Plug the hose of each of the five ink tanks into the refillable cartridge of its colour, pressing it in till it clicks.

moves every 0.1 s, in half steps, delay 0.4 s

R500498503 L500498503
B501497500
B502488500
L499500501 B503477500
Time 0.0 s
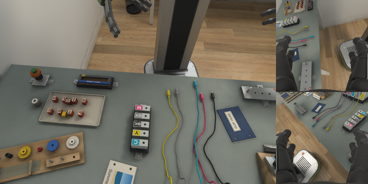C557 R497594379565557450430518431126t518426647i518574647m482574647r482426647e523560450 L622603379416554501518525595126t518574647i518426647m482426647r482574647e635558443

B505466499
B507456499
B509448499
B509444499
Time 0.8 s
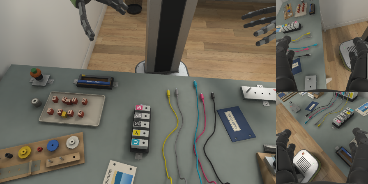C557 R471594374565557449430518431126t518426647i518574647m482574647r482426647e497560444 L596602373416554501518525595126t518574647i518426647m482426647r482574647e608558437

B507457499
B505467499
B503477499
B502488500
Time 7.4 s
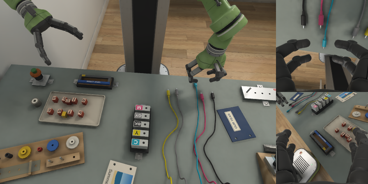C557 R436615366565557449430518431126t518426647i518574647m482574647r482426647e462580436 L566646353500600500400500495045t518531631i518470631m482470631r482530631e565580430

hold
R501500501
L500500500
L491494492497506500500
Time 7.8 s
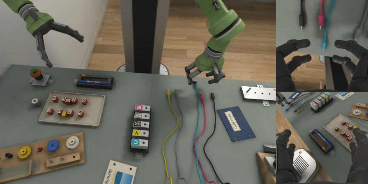C557 R436616366565557449430518431126t518426647i518574647m482574647r482426647e462582436 L566647354500600500400500495045t518531631i518470631m482470631r482530631e565583431

L484490485496510501500
L481498482499512501500
L482508486503512500500
L491506492
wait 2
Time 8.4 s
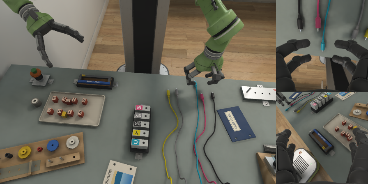C557 R436616366565557449430518431126t518426647i518574647m482574647r482426647e462582436 L564646351500600498400500500045t518531631i518470631m482470631r482530631e564583428

hold
hold
R501500501 L500500500
R501508501e500510500 L500508500e500510497
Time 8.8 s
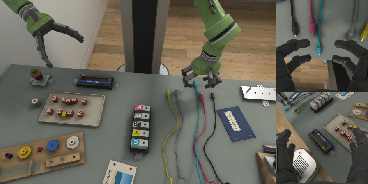C557 R436617366565557449430518431126t518426647i518574647m482574647r482426647e462582436 L562648349500600500400500504045t518531631i518470631m482470631r482530631e564583427

R500520503e500522500 L501520501e500522500
R500526503e500528500 L500526503e500528500
R501520501e500522500 L500520503e500522500
R501508501
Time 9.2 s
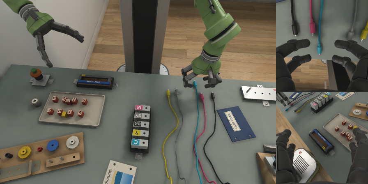C557 R436617366565557449430518431126t518426647i518574647m482574647r482426647e463583436 L562648349500600500400500504045t518531631i518470631m482470631r482530631e564584426

L501500501
hold
hold
hold
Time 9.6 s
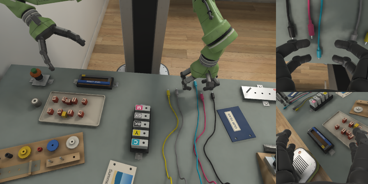C557 R436622366565557449430518431126t518426647i518574647m482574647r482426647e463587436 L562653349500600500400500504045t518531631i518470631m482470631r482530631e564588427

L501508504500494500500t500494500i500505500m500505500r500495500
L501516510500490500500
L502522511500490500500t500494500i500505500m500505500r500495500
L504522510500492500500t500497500i500505500m500505500r500495500
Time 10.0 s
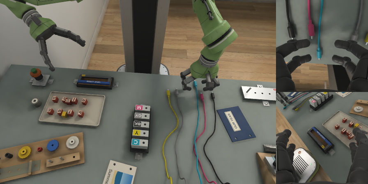C557 R436622366565557449430518431126t518426647i518574647m482574647r482426647e463587436 L562653349500600500400500504045t518531631i518470631m482470631r482530631e564588427

L501518507500494500500t500498500i500505500m500505500r500495500
L501512504500496500500t500498500i500505500m500505500r500495500
L499506501500496500500t500498500i500505500m500505500r500495500
L496502501500496500500t500497500i500505500m500505500r500495500
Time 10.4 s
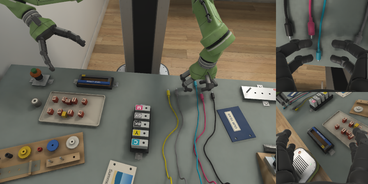C557 R436622366565557449430518431126t518426647i518574647m482574647r482426647e463587436 L562657351500600500400500497033t518525631i518475631m482475631r482525631e564589428

L494502502500496500500t500497500i500505500m500505500r500495500
L494504502500494500500t500496500i500505500m500505500r500495500
L496504501500494500500t500496500i500505500m500505500r500495500
L494502500500496500500t500496500i500505500m500505500r500495500
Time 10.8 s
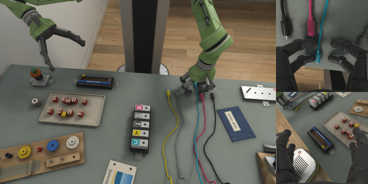C557 R436622366565557449430518431126t518426647i518574647m482574647r482426647e463587436 L562659351500600500400500494025t518522631i518481631m482481631r482519631e564590428

L496502501t500496500i500505500m500505500r500495500
Lt500496500i500505500m500505500r500495500
Lt500496500i500505500m500499500r500500499
Lt500495500i500505500m500499500r500501500
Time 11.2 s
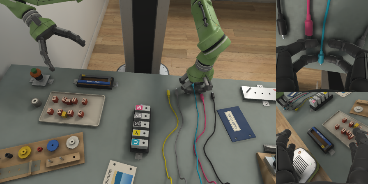C557 R436622366565557449430518431126t518426647i518574647m482574647r482426647e463587436 L561660351500600501400500491015t518517631i518486631m482486631r482514631e564590427

L501502501t500495500i500505500
Lt500495500i500505500
Lt500496500i500505500
Lt500495500i500506500
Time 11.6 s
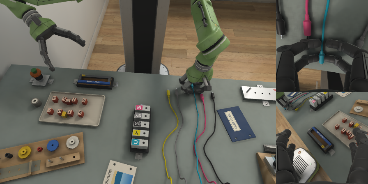C557 R436622366565557449430518431126t518426647i518574647m482574647r482426647e463587436 L560660351500600501400500490004t518513631i518492631m482487631r482513631e564590427

Lt500495499i500506499
Lt500495496i500508494m500508496r500492496
Lt500486489i500521483m500521487r500479487
L501500501t500478481i500530470m500530476r500470475
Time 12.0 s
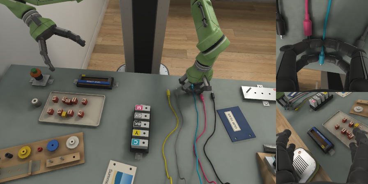C557 R436622366565557449430518431126t518426647i518574647m482574647r482426647e463587436 L560660351500600500400500490000t518509632i518495632m482486631r482514631e564590427

L502492496496500501500t500477480i500532468m500531473r500469473
L501484492491500502500m500531474r500469474
L500472482487502503500t500480482i500531471
L498458470481504509500
